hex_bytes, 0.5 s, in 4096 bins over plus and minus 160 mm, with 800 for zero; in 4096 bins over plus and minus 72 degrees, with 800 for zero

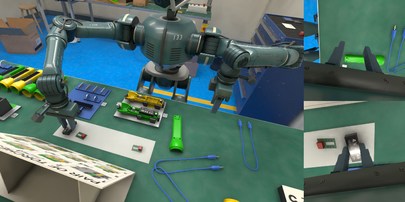R -303 547 428, 1 100 0, -98 0 18, 25. L 273 437 468, 0 100 0, -27 0 -96, 44. Base. Camera 571, 4 67 74, 100 -6 0

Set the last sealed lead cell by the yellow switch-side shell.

6665B44807E68046A1D10800800800800800800996800800800
